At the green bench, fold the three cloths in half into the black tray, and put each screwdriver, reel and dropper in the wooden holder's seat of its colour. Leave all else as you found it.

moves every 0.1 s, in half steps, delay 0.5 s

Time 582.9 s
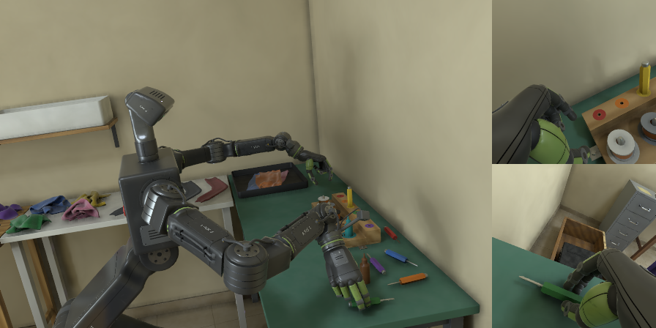C516 R551656469525597496502495400013t515532624i524559626m507560625r490540558l478540553e486610443 L558636634518592466402517495025t515481624i515425625m506457574r490460566l479461560e453605671

R490452520500464508500
R492458520500470508500
R494476512500484504500
hold
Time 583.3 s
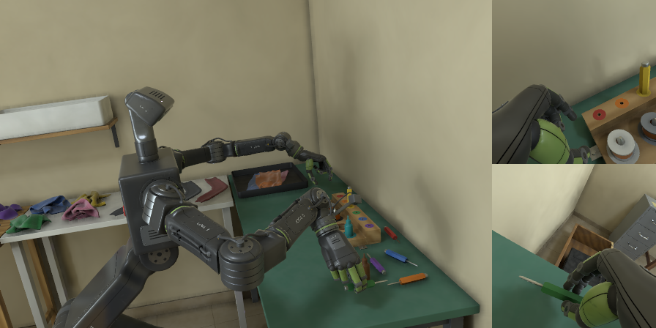C516 R549645472522598500520496402013t515532624i524559626m507560625r490541557l478541551e484605440 L558636634518592466402517495025t515481624i515425625m506457574r490460566l479461560e453605671

hold
hold
hold
R496484514498486504500
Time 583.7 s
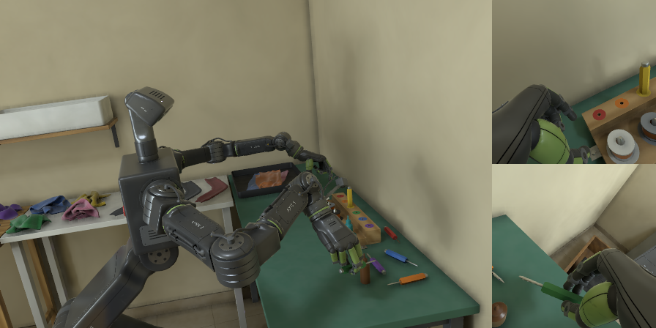C516 R547635476515599506544498410013t515532624i524559626m507560625r490542556l478541551e482602438 L558636634518592466402517495025t515481624i515425625m506457574r490460566l479461560e453605671

R494470530494470508500
R494468540490466508500
R494474546490466506500
R494478548488466506500
R494478546488468508500e524490520
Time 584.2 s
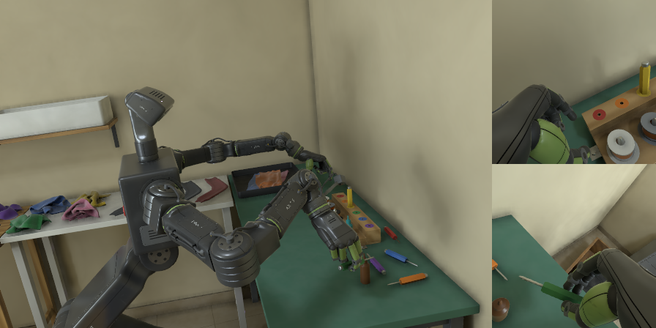C516 R547634477514599506548498412013t515532624i524559626m507560625r490542556l478541551e482601438 L558636634518592466402517495025t515481624i515425625m506457574r490460566l479461560e453605671

R494480548488468508500e526490524
R494480548488466508500e524488522
R494480548488466508500e524476524 L498498500
R494480548486468506500e524474524
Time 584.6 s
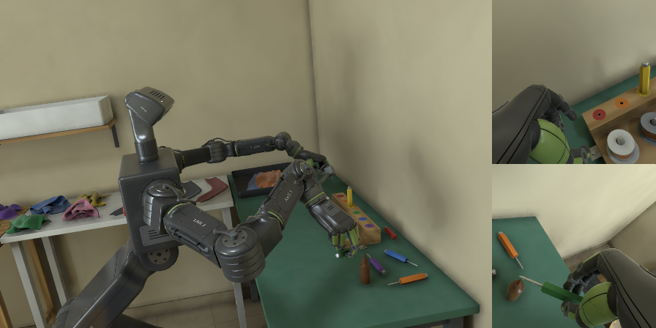C516 R546628486508600502569496428013t515532624i524559626m507560625r490542556l478541551e486600442 L558636634518592466402517495025t515481624i515425625m506457574r490460566l479461560e453605671

R494478548488468506500e524472524
R494480546488468508500e520470524 Le502500500
R494480546488466508500e518462526
R494480546488466506500e518468528
